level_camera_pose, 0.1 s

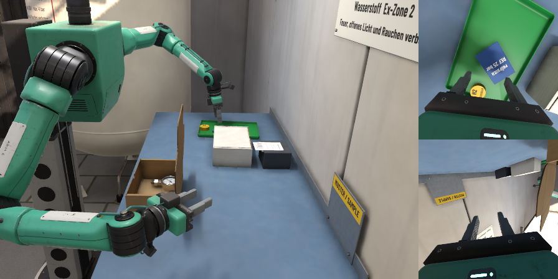R -15 469 708, 70 5 71, -72 0 70, 44. L 55 576 1596, 15 99 2, 16 0 -99, 78. Base. Camera 647, 1 40 92, 100 -2 0
R496617427570505571428500570044 L514644649515599502516500401078 B500500500

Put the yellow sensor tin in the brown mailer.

L505644648515599501510500401078
